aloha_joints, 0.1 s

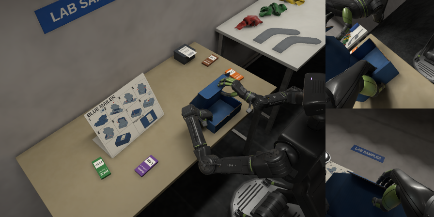R joints 45 31 -62 125 -36 -60 82, 525 -23 1053, 86 33 -38, 40 -1 92, 41, tips 16 19 124, 24 74 125, 4 78 125, -13 78 122, -27 75 109. L joints 53 25 -36 78 85 -96 -58, 498 117 873, -5 -5 -100, 11 99 -5, 2, tips 16 -37 124, 22 -55 126, 3 -54 124, -13 -52 121, -28 -51 109. Torso joints 369. Base. Camera -117 914 2186, 51 -40 -76, -68 -73 -7
[0.926, 0.441, -0.625, 1.363, 1.480, -1.676, -1.021, 0.03, 0.016, -0.037, 0.124, 0.022, -0.055, 0.126, 0.003, -0.054, 0.124, -0.013, -0.052, 0.121, -0.028, -0.051, 0.109, 0.785, 0.542, -1.076, 2.179, -0.634, -1.040, 1.431, 0.43, 0.016, 0.019, 0.124, 0.024, 0.074, 0.125, 0.004, 0.078, 0.125, -0.013, 0.078, 0.122, -0.027, 0.075, 0.109, 0.369, 0.000, 0.000, 0.000]

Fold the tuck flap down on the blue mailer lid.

[0.913, 0.440, -0.630, 1.356, 1.472, -1.667, -1.028, 0.00, 0.022, -0.079, 0.099, 0.019, -0.031, 0.113, 0.004, -0.044, 0.119, -0.012, -0.047, 0.119, -0.028, -0.051, 0.109, 0.813, 0.515, -1.074, 2.196, -0.507, -1.136, 1.351, 0.42, 0.015, 0.020, 0.124, 0.022, 0.072, 0.125, 0.004, 0.079, 0.124, -0.011, 0.077, 0.119, -0.028, 0.076, 0.109, 0.368, 0.000, 0.000, 0.000]
